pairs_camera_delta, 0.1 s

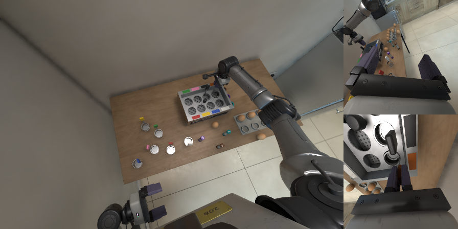R 286 -190 856, 0 34 94, -30 -90 33, 8. L -43 318 512, 94 -20 26, 15 96 23, 94. Base. Camera 901, 0 -34 -94

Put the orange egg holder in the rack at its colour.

R: position x=+0 y=+1 z=+2 grip=+13 | L: position x=+0 y=+0 z=+0
